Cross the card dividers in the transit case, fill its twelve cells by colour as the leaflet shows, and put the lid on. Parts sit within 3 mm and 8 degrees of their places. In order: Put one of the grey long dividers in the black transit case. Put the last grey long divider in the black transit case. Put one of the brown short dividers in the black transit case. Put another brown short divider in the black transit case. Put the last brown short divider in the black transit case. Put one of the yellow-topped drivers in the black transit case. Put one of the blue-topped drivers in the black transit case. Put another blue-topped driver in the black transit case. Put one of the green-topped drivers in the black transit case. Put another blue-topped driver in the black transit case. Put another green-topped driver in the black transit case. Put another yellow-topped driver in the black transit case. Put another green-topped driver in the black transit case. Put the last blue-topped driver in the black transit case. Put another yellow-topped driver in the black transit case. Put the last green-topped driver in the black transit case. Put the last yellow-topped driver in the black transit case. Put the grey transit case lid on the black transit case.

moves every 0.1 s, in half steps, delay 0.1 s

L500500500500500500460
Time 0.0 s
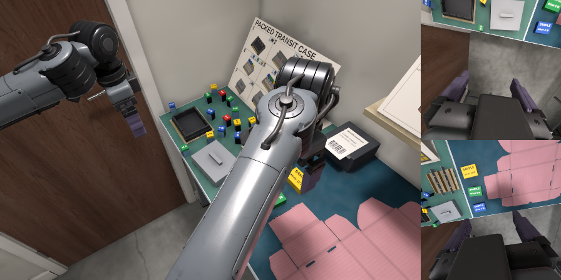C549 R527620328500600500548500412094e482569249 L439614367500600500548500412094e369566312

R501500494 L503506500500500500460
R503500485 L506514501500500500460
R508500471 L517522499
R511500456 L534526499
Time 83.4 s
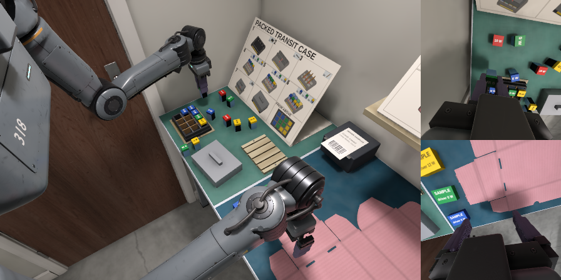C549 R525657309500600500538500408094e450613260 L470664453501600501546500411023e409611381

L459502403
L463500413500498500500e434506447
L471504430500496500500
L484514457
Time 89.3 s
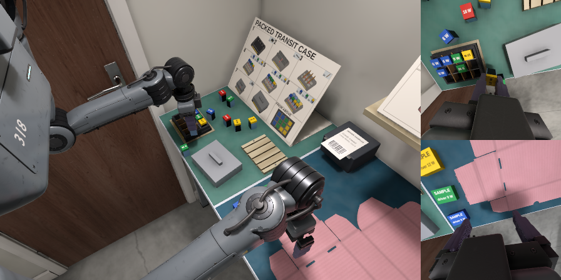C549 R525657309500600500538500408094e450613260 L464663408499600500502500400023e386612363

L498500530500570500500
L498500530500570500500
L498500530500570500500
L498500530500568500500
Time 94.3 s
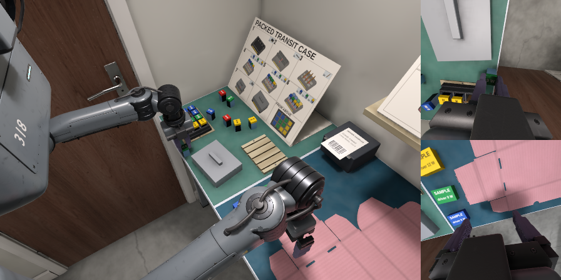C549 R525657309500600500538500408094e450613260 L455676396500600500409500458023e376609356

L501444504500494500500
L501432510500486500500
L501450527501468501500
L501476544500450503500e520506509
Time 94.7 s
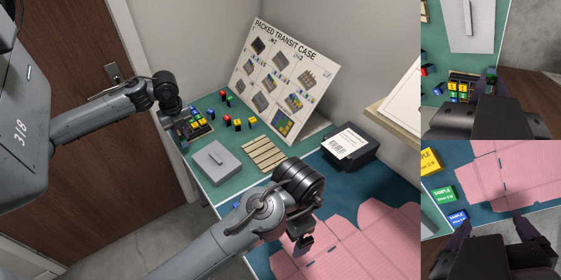C549 R525657309500600500538500408094e450613260 L455665398501600500413500451023e378608352

L502492554500438500500
L504498555500434500500
L501500555500432500500
L501500558500432500500
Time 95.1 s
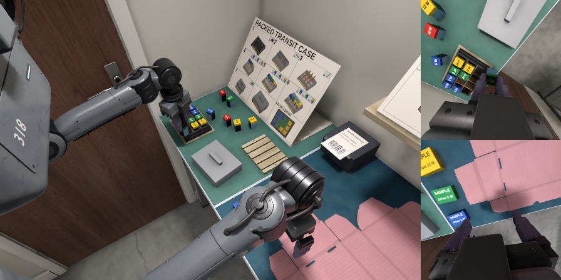C549 R525657309500600500538500408094e450613260 L456663409500600499446499416023e383610354

L501500558501432501500
L501500558501432501500
L501500558501432501500
L501498555500432500500
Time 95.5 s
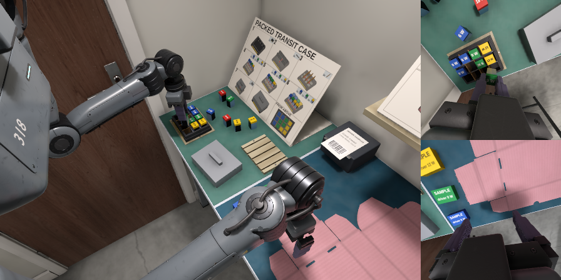C549 R525657309500600500538500408094e450613260 L456663422500600499496499400023e389612360

L502498554501434499500
L501502550500440500500
L500512534501458501500
L501520518501478501500
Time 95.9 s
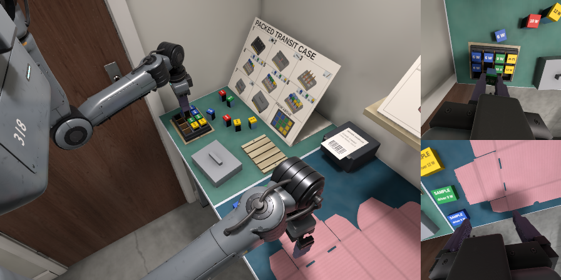C549 R525657309500600500538500408094e450613260 L456664434500600499542499409023e394613367

L500524506500492500500
L500522503
L500512500
hold
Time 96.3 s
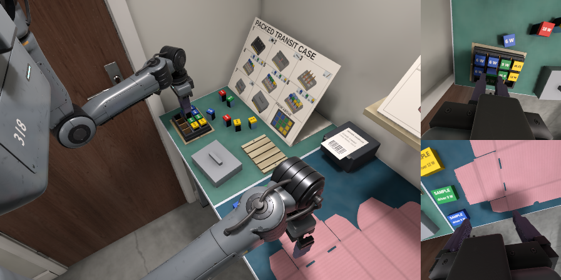C549 R525657309500600500538500408094e450613260 L456669435500600499548500412023e396613368

hold
L500506500
L500514500500498500500
L500522500
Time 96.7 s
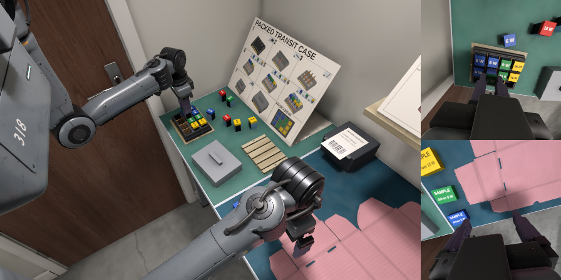C549 R525657309500600500538500408094e450613260 L456670435500600499548500412023e396613368

L500528500
L500524500
L500514500501500499511
L500506500
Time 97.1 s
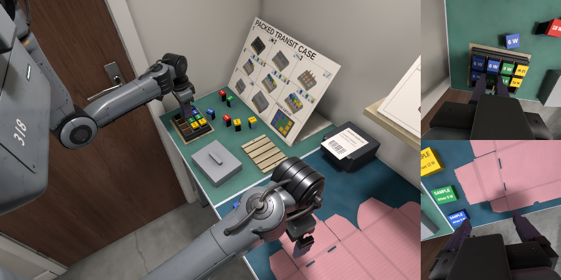C549 R525657309500600500538500408094e450613260 L456675435500600500549500413023e397613367

hold
hold
hold
hold
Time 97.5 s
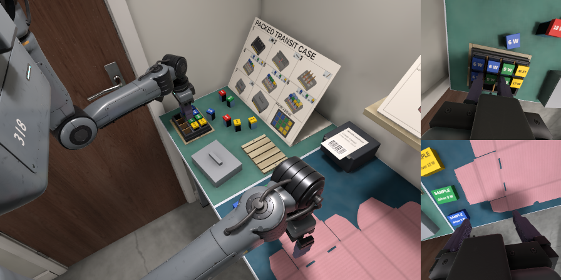C549 R525657309500600500538500408094e450613260 L456675435501600500549500413034e397613367

hold
L507492501500498500500
L518482504500490500500
L547486510500476500500
L571494515500466500500
L580498517500460500500
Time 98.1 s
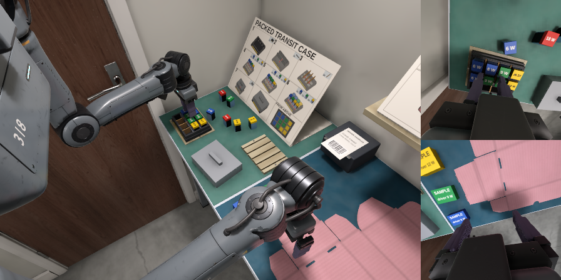C549 R525657309500600500538500408094e450613260 L461673436501600500556500417034e400613370

L576500515500462500500
L554506509500474500500
L528508506500486500500
L508506500500494500500
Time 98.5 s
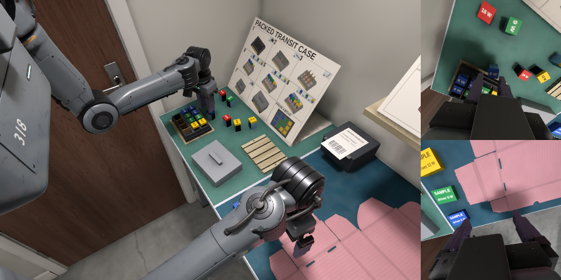C549 R526657309500600500538500408094e450613260 L477673439500600500576500435034e411612378

L503502500
hold
hold
L499506501
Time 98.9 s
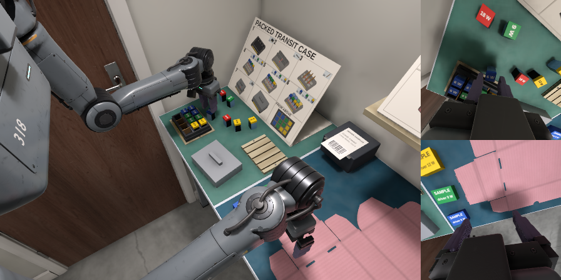C549 R525657309500600500538500408094e450613260 L478674439500600500578500437034e412611379

L499514501
L500520500
L501520501
L501516501
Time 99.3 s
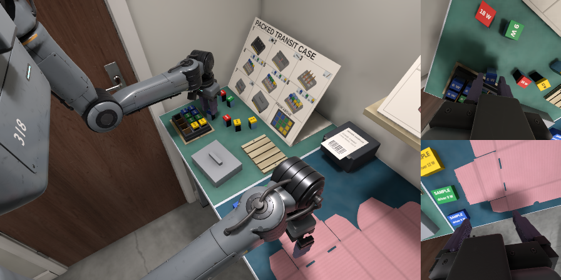C549 R525657309500600500538500408094e450613260 L478678440500600500578500437034e413611378

L500508500500500500483
L500504500
hold
hold
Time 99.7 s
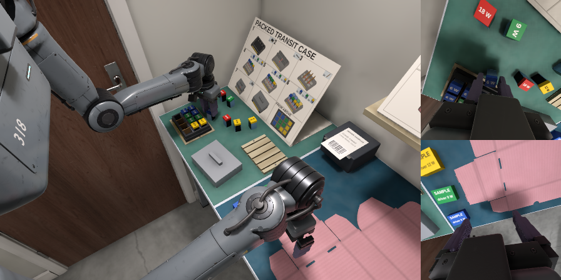C549 R525657309500600500538500408094e450613260 L478679440500600500578500437034e414611378

hold
hold
L500498500
L500484500
L500468500
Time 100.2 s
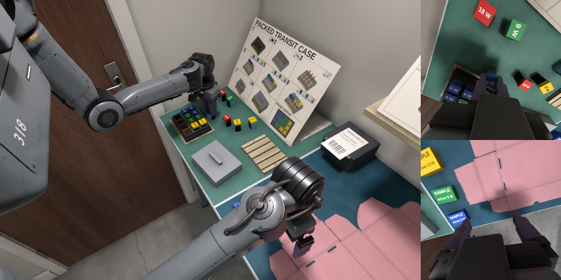C549 R525657309500600500538500408094e450613260 L478679440500600500578500437023e414611378

L497446500
L489434500500504500500
L465450498499512501500
L438474496499520501500
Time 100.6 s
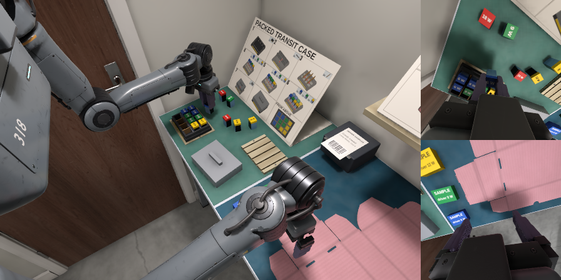C549 R525657309500600500538500408094e450613260 L476667440501600501576500435023e408612380

L410490496500530500500
L394498494500536500500
L397502495500534500500
L414504498499530501500
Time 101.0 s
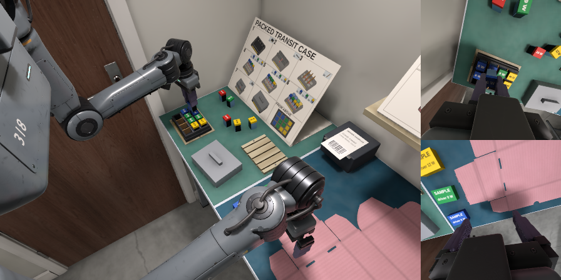C549 R525657309500600500538500408094e450613260 L459665439501600500561500421023e398613372

L446512499500520503500
L475522500501508501500
L490526498500502500500
L499520499
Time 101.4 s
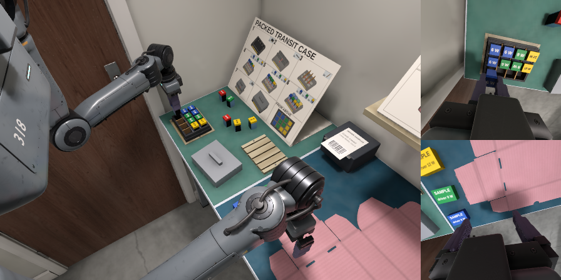C549 R525657309500600500538500408094e450613260 L445668438500600500548500412023e394613364

L501510501
hold
hold
hold
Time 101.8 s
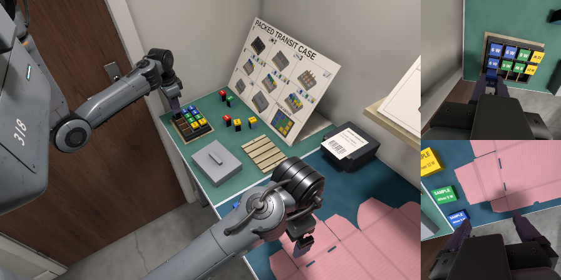C549 R525657309500600500538500408094e450613260 L445670438500600500548500412023e394613364

L500506500
L500514500
L500524500
L500530500
L501526499
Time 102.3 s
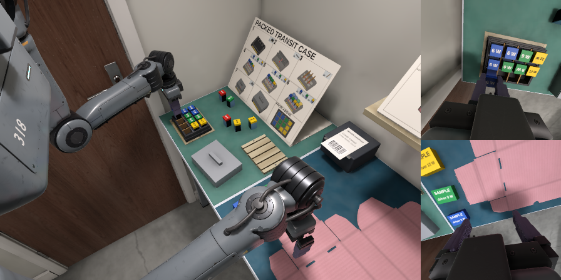C549 R525657309500600500538500408094e450613260 L445674438500600500548500412023e395613364

L501520499
L500512500
L500506500500500500511
L500502500
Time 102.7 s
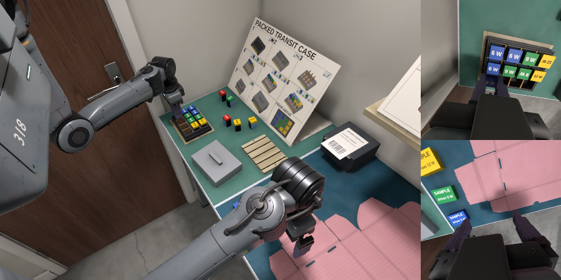C549 R525657309500600500538500408094e450613260 L445678438500600500548500412023e396613363

hold
hold
hold
hold
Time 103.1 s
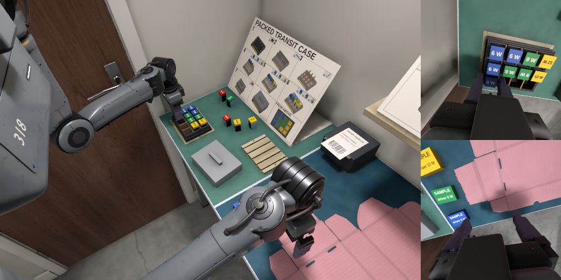C549 R525657309500600500538500408094e450613260 L445678438500600500548500412034e396613363

L500498500
L500484500
L506472497500502500500
L526476492500506500500
L553484485500508500500
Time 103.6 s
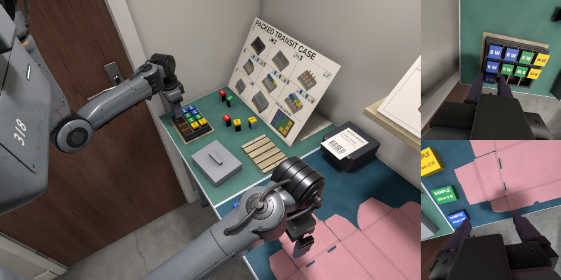C549 R525657309500600500538500408094e450613260 L447674438500600500547500412034e395613364

L584492477500512500500
L604498472500518500500
L612498469500518500500
L612498469500518500500
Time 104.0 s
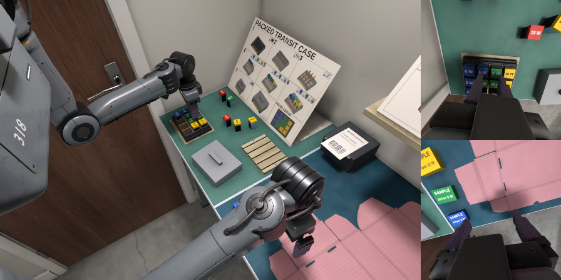C549 R525657309500600500538500408094e450613260 L466673432500600500537500407034e399613370

L612500469499518499500
L611500467499518499500
L606498469500518500500
L594500473500516500500
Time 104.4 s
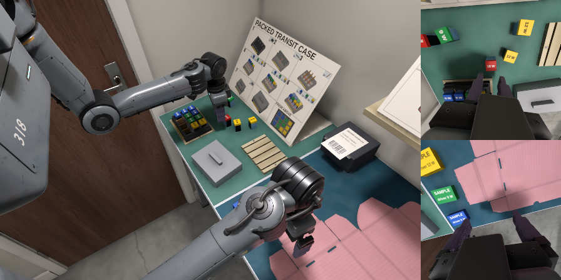C549 R525657309500600500538500408094e450613260 L490673425499600500524500403034e412612377

L564506482500512497500
L534510489
L511508494500502500500
hold
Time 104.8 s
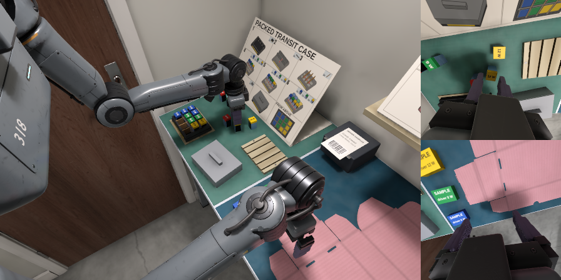C549 R525657309500600500538500408094e450613260 L503674422500600500517500402034e423609380

hold
hold
hold
hold
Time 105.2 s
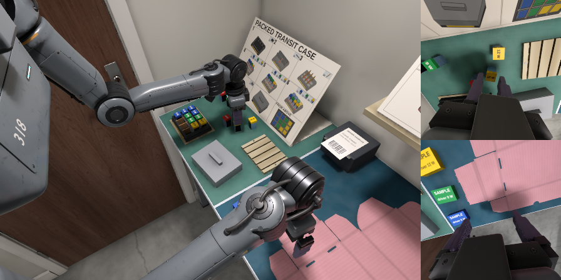C549 R525657309500600500538500408094e450613260 L503674422500600500517500401034e423609380

L500506500
L500514500
L500518500
L501518499
L501516499
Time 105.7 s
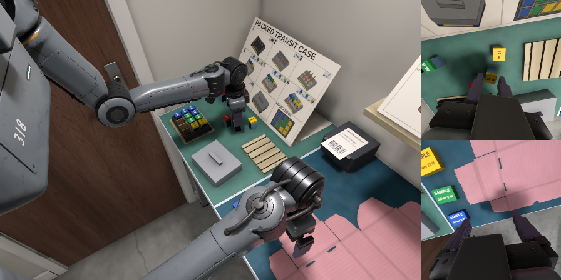C549 R525657309500600500538500408094e450613260 L503677422500600500517500401034e424609380

L500510500500500500483
hold
hold
L500500500
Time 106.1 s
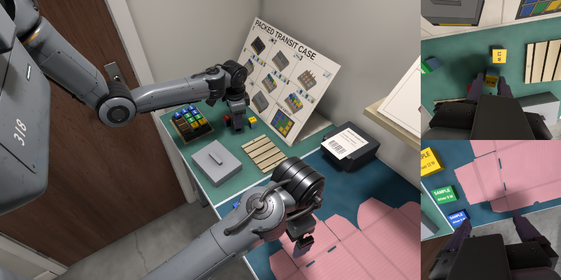C549 R525657309500600500538500408094e450613260 L503679422500600500517500401032e424608380

hold
hold
L500498500
L500484500
L500468500
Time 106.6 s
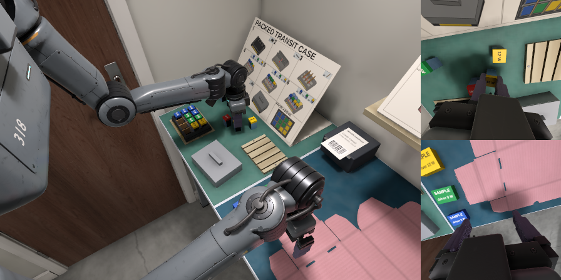C549 R525657309500600500538500408094e450613260 L503678422500600500517500401023e424609380

L497446500
L489434500500498500500
L465450498500492500500
L435474494500486500500
